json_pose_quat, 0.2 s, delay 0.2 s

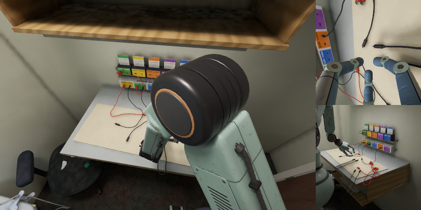R 400 260 906, 70 -3 -71, -60 50 -62, 23, tips 0 -20 147, 17 10 147, -16 10 147. Base. Head 8 50. Camera 46 221 1555, 64 9 -77, 14 -99 0
{"arm": {"position": [0.400, 0.260, 0.906], "rotation": [0.323, -0.456, 0.804, -0.203], "gripper": 0.023, "thumb": [0.000, -0.020, 0.147], "index": [0.017, 0.010, 0.147], "middle": [-0.016, 0.010, 0.147]}, "base": [0.000, 0.000, 0.000], "head": [0.141, 0.871]}

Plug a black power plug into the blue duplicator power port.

{"arm": {"position": [0.399, 0.260, 0.905], "rotation": [0.324, -0.469, 0.796, -0.206]}}
